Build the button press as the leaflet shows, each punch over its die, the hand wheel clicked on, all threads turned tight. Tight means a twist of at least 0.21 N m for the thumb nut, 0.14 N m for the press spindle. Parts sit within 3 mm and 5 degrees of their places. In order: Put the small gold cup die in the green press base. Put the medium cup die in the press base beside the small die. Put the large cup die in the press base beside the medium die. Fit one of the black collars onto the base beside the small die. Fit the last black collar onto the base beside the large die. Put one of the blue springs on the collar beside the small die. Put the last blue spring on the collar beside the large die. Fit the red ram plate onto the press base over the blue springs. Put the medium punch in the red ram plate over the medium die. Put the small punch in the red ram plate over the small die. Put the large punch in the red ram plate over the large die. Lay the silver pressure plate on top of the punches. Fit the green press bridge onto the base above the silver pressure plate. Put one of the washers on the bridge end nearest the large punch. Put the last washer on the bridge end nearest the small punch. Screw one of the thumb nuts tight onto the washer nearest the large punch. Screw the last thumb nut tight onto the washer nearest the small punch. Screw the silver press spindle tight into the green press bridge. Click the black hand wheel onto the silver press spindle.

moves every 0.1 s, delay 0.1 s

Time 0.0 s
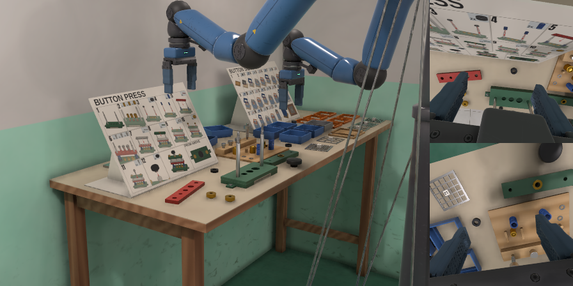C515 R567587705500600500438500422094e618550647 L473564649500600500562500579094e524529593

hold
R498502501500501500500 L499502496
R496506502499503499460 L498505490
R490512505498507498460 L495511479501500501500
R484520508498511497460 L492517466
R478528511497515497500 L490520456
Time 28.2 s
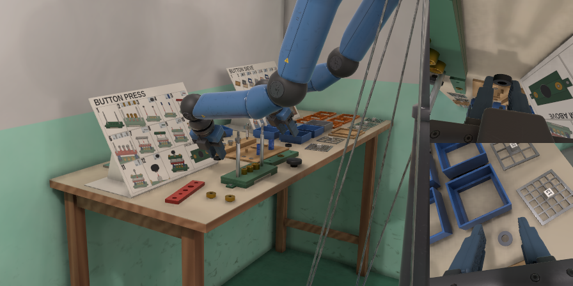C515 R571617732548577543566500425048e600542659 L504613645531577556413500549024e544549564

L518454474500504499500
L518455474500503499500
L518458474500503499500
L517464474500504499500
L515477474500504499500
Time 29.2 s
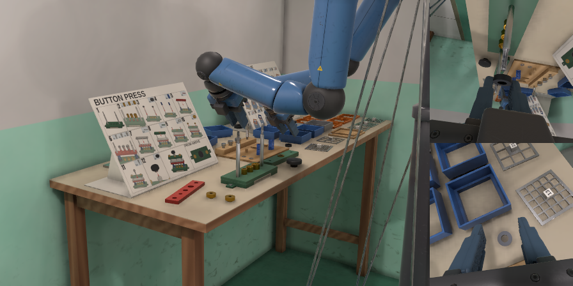C515 R571616732548577543566500425048e600542659 L518584621537577553418500557024e563553548

L500504499
L500509498
L500514499
L500517500
L500520500
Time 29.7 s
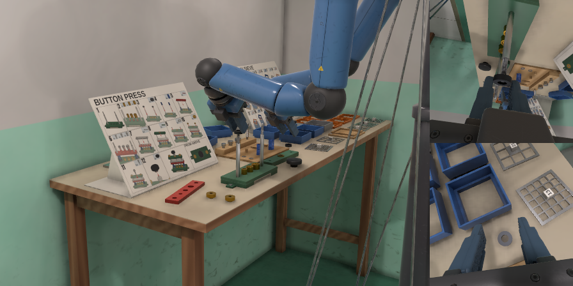C515 R571617732548577543566500425048e600542659 L518589620537577552418500558024e564553548

L500521499
L500521499500499500500
L500522500
L500526500
L500529500
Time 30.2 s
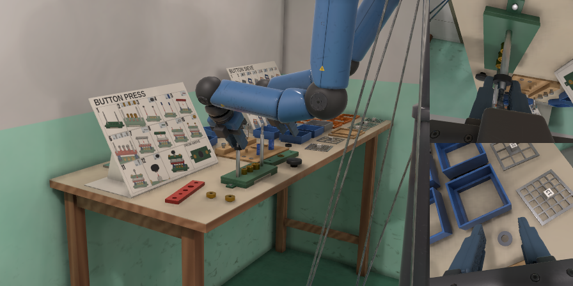C515 R571617732548577543566500425048e600542659 L518601620537577553418500557024e565553547

L500530500
L500530500
L500527499
L500523499
L500516500
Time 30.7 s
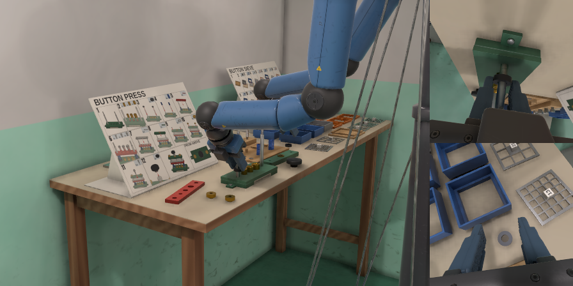C515 R571617732548577543566500425048e600542659 L518618620537576553418500557024e563553548

L500509500
hold
hold
R500506500
R500514500
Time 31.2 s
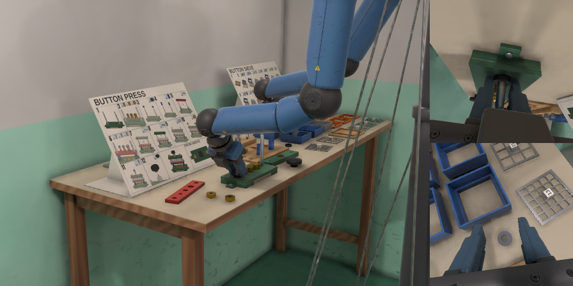C515 R571617732548577543566500425048e600542659 L518621620537577553418500557024e562553549

R499519500
R499521500
R500515500
R500508499500500500467 L500500500500500500510
R500504499
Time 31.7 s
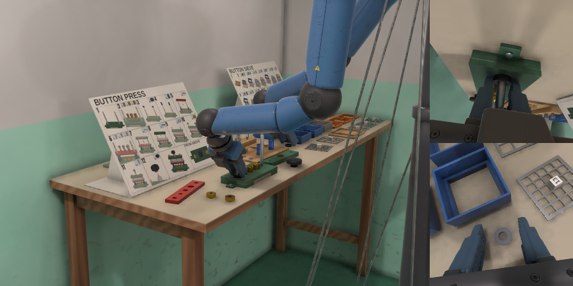C515 R571626732548576543566500425048e595538663 L518621620537577553418500557024e562553549

hold
hold
hold
hold
R500498500 L500499499
R500493500 L498495496
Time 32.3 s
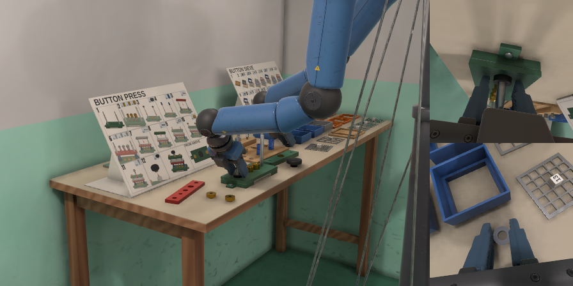C515 R571627732548576543566500425025e594537664 L518621620537577553418500557034e562553549

R500487499 L495490493
R500482496500504500500 L492482488
R500480491500510500500 L490477484
R498479481500521500500 L488479487
R495479471500531500500 L486484494500501500500
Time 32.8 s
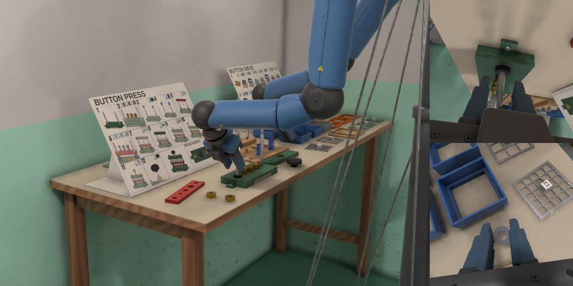C515 R571619730551577539561500421025e597540661 L515614615536577553418500557034e563553548

R491481463500538500500 L480490507
R488484458500544499500 L475495519499501500500
R485488455499546499500 L473495529
R481491453499546500500 L472494534500500500500
R478494453499546500500 L477494531
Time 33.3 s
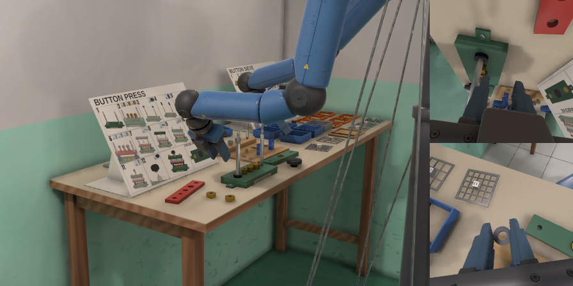C515 R565610709564577496492501400025e585530668 L503608621537577552419500558034e552552554

R475495454499546500500 L483495525501499500500
R473495455499546501500 L489496516
R470495455500547501500 L493497509
R468491456500547500500 L497498504
R469486457499545500500
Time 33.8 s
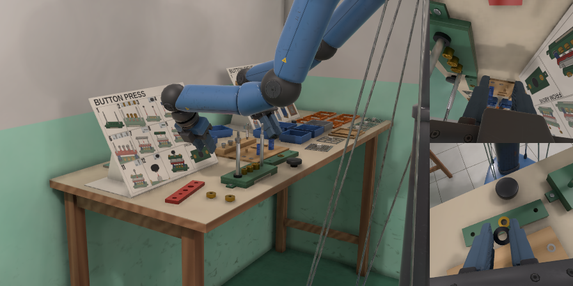C515 R551608684537577449419501442025e587531668 L494606633537576553418500557034e540548562

R475478460499540501500
R480472462499535501500
R485468462499532500500
R490464461498528500500
R494465463498523501500
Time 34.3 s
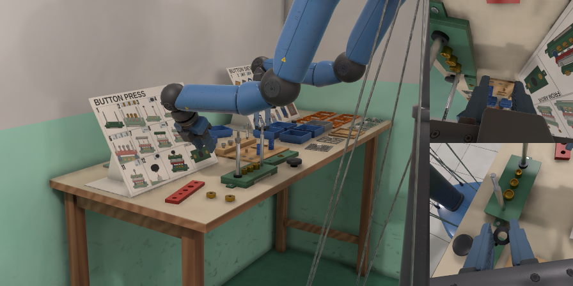C515 R538595663494578437401500511025e606547651 L494606634537576553418500557034e540548562

R496471467499518501500
R498481474499513500500
R499491482499509500500
R499500490499505500500
R500507496
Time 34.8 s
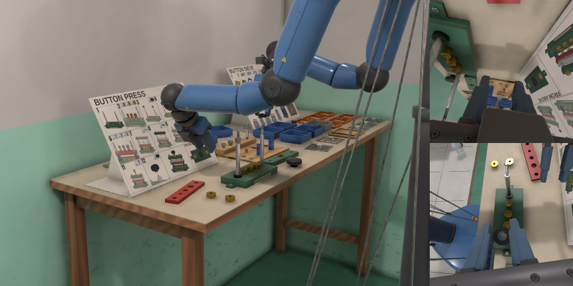C515 R536582646474577442409500540025e618552640 L494606633537576553418500557034e540548562

R500508499
hold
hold
hold
R501504500
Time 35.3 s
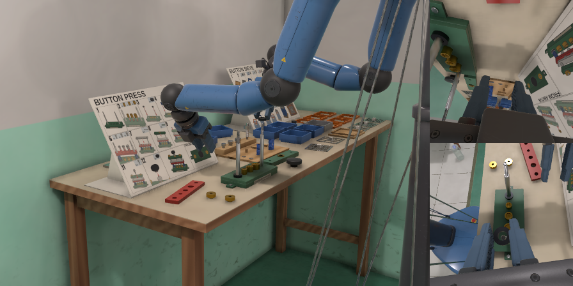C515 R536584645473577442409500542025e619552639 L494606634537576553418500557034e540548562

R501510501
R500514501
R500517500
R500520500
R500521500
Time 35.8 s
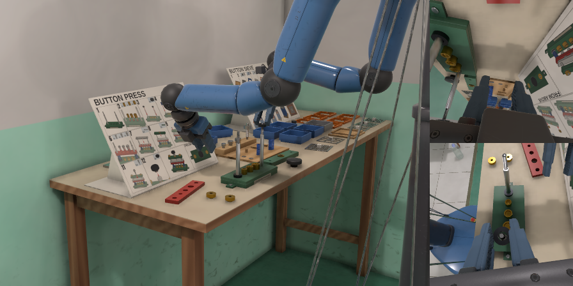C515 R536589646473577441409500542025e620552639 L494606634537576553418500557034e540548562

R501521500
R501522500
R500526500
R500529500
R500530500
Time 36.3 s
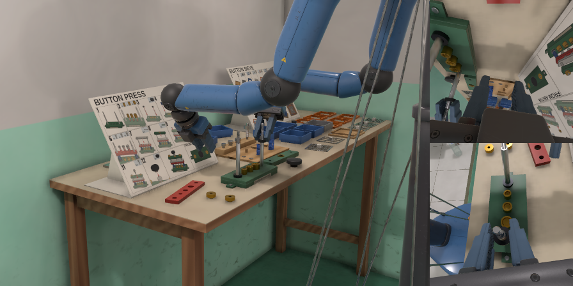C515 R536603646473576441409500542025e620552639 L494606634537576553418500557034e540548562

R500530500
R500527500
R500523500
R500515500
R500509500
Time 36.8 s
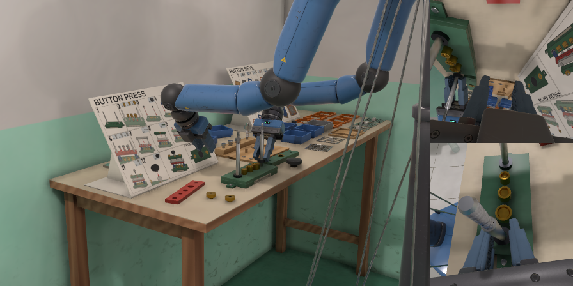C515 R536619645473576441409500542025e617551640 L494606634537576553418500557034e540548562

hold
hold
R500500500500500500510
hold
hold
hold
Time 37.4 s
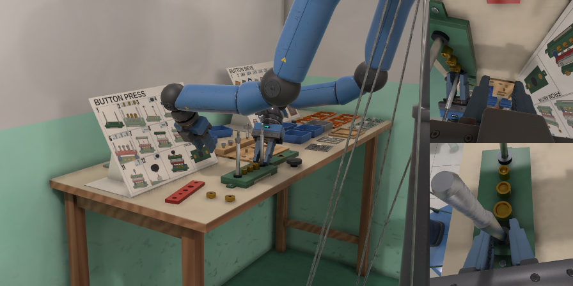C515 R536621646473576441409500542025e617551641 L494606634537576553418500557034e540548562

hold
hold
R501499501
R502495504
R504489508 L501500501
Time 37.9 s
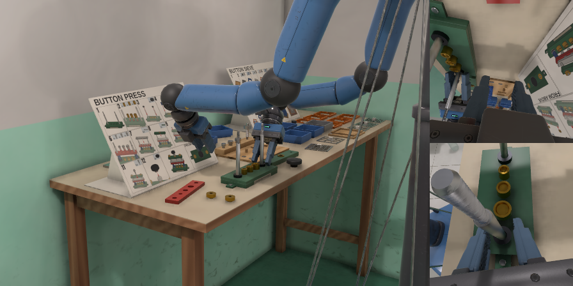C515 R536621646473577442409500542035e617551641 L494606634537576553418500557034e540548562

R507482513 L505501506
R510476518 L510501512500499500508
R512479517502500499500 L518501523500498500500
R516486514505500497500 L526502534500498500500
R526493512511500495500 L532503541500498500500
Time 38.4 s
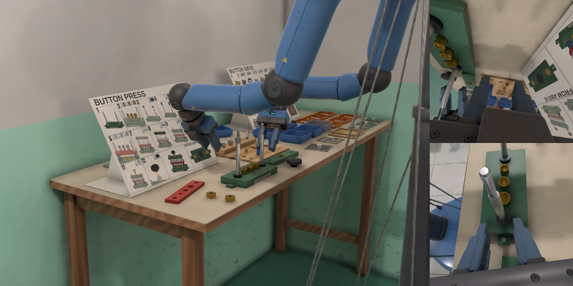C515 R541611654474578444409500542035e620552641 L500607642536576553417500556034e542548563

R537498511516500493500 L535503544500497500500
R546499513520500490500 L536503546500497500500
R552498515523500489500 L536503546500498500500
R550498515522500490500 L535503546501497500500
R544498514520500490500 L535503546501497500500
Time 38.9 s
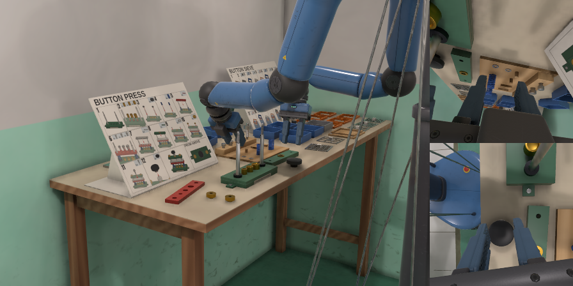C515 R565609662488596475409499542035e634553630 L519609667534577555415500552042e546547571

R535498511516500492500 L534503545500497500500
R527498509512500494500 L532502543500497500500
R518499507509500495500 L527502536
R511499504506499497500 L522502529500499500500
R505500501 L514501519500499500500
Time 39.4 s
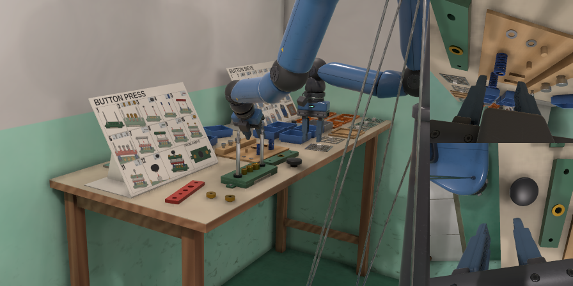C515 R580608667499600499409500542035e646552622 L536611690531577556413500548042e548543585

L508500511501499500500
L504499505
hold
hold
hold
L499506499
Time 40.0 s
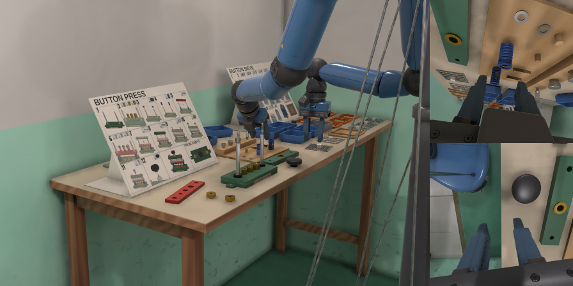C515 R581608667500600500409500542035e647551621 L540611694531576557412500547042e549540590

L499513498
L499517499
L499518500
L499513500
L500508499500500501468
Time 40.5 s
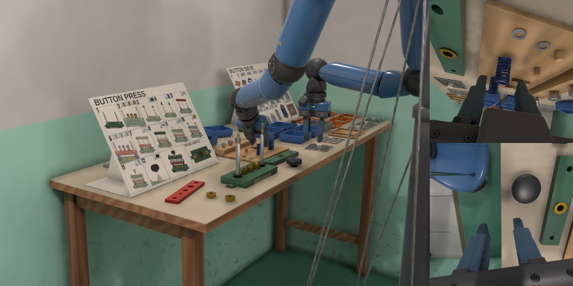C515 R581608667500600500409500542035e647551621 L539617694531576557412500548042e548538594

hold
hold
hold
hold
hold
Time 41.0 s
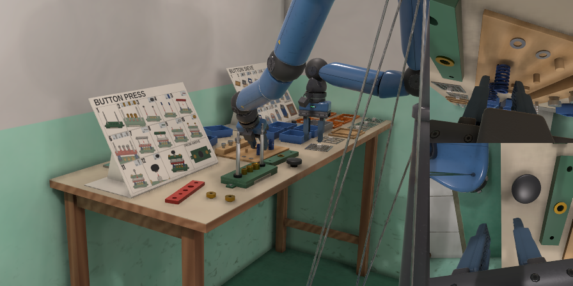C515 R581608667500600500409500542035e647551621 L539620693530577557412499548027e547537594

hold
hold
L500499500
L500494499
L499486496
L494477484500501500500
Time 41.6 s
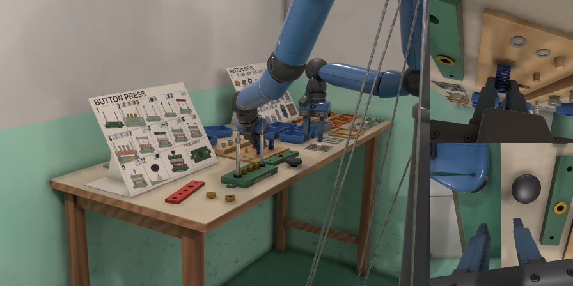C515 R581608667500600500409500542035e647551621 L539619693530577557412500548019e548538593

L490471471500503499500
L487469461500504499500
L485469455500504500500
L485471452500503500500
L485473451500503499500
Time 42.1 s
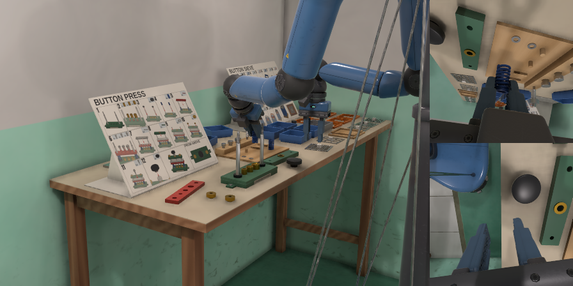C515 R581608667500600500409500542035e647551621 L533603677533577555414499551019e551548574

L486474451
L487474450500502500500
L487474449499502500500
L487475449499502500500
L487477450500502500500
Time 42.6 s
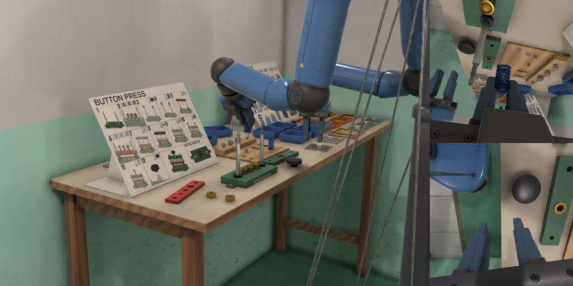C515 R581608667500600500409500542035e647551621 L526588649534577554416500554019e557552557

L488481452500502499500
L490488459
L491494467499502500500
L493497477
L496499487
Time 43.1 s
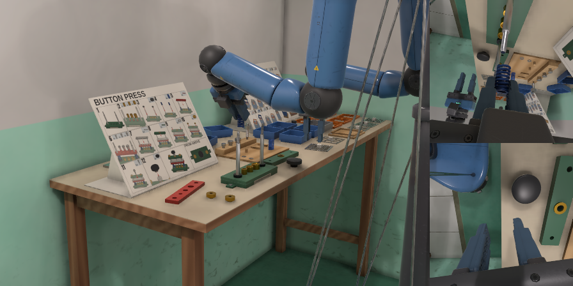C515 R581608667500600500409500542035e647551621 L520580626536577553417500556019e562553549

L498500494
hold
hold
hold
L500504499
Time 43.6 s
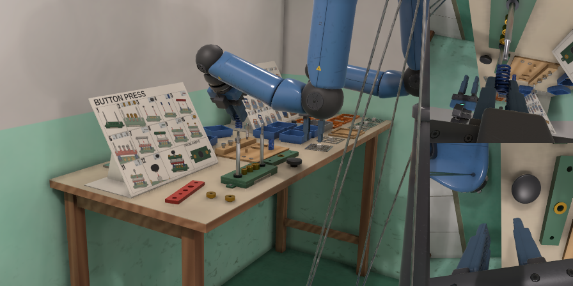C515 R581608667500600500409500542035e647551621 L518579621536577552418500557019e563553549

L500508498
L500512498
L499516500
L499519500
L500521500
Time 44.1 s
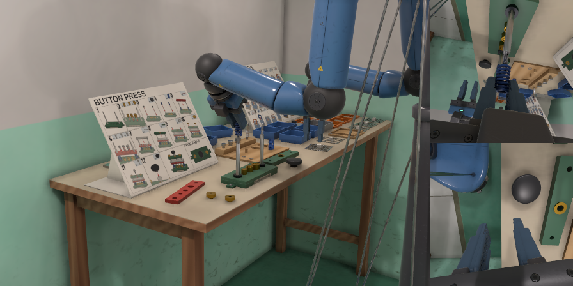C515 R581608667500600500409500542035e647551621 L518586620537577552418500557019e564553548

L500520500
L500520500
L500524500
L500528499
L500529499
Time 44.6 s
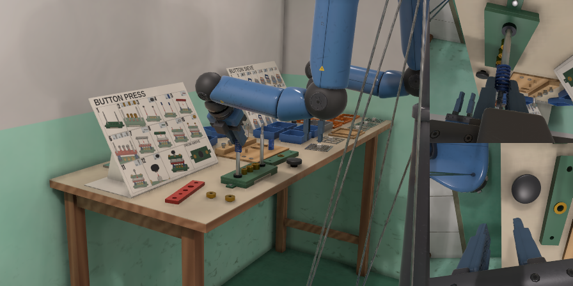C515 R581608667500600500409500542035e647551621 L518599620537577552418500557019e565553547

L500529500
L500526500
L500521500
L500514500
L500508500
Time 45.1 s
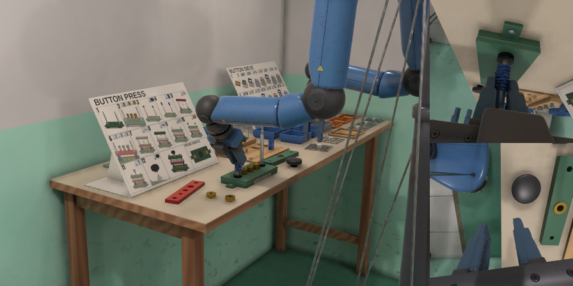C515 R581608667500600500409500542035e647551621 L518613620537577552418500557019e564553548

hold
hold
L500500500500500500511
hold
hold
hold
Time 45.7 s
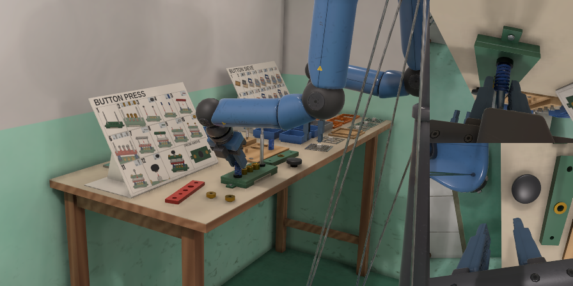C515 R581608667500600500409500542035e647551621 L518614620537577553418500557030e563553548

L500499499
R497500504498501501500 L498495496
R493501509496502502508 L495490493
R487502518492503503500 L492482488
R480502526488504505500 L488477484
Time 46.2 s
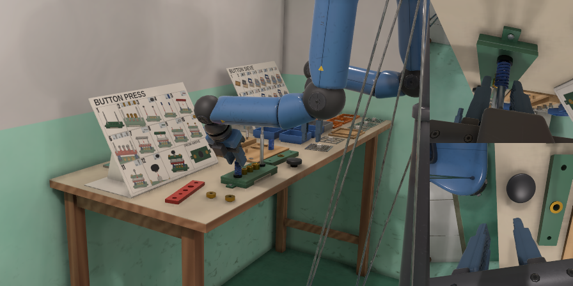C515 R580608669498600497410500543035e644552623 L517612618536577553418500557030e564553548

R473503534485506508500 L486481485499500501500
R469504540483507510500 L484490488496499502532
R468503543483507510500 L477501488491497505500
R469502543484507511500 L469511487486495509500
R471501540485506511500 L460517484481493512500
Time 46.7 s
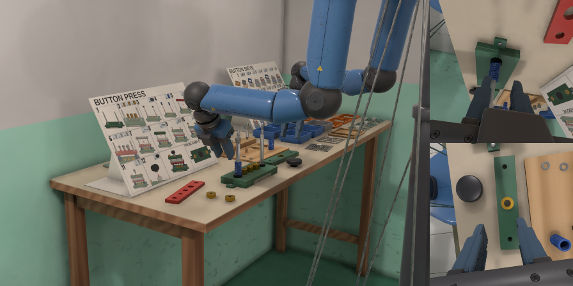C515 R563611691479592467416500554043e624552643 L506606610530584546416500554030e562553549

R474500535487506510500 L453520481477492513500
R478500528489505508500 L457521481477492512500
R483501521492503506500 L464522483480493511500
R489500515495503504500 L473521487484495509500
R494500508497502502500 L482518490487496507500
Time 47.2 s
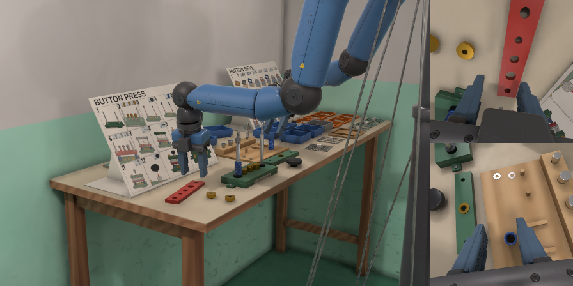C515 R550611707462578450421500561043e611542668 L484618600506599512409500542057e551552554

R498500503 L489513494491497505500
L494507496495498503500
L498503498497499501500
hold
L500500500
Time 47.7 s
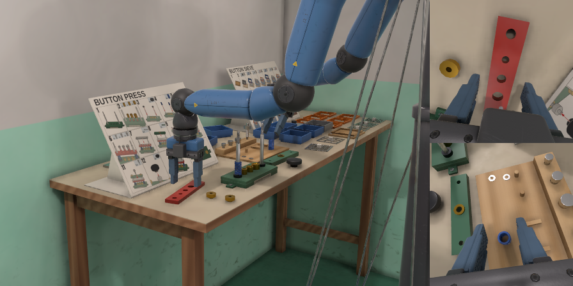C515 R549611708461577449422501562043e610540672 L480623598500600500408500538062e547551558

R500500500500500501500
hold
hold
R501506500
R501512500
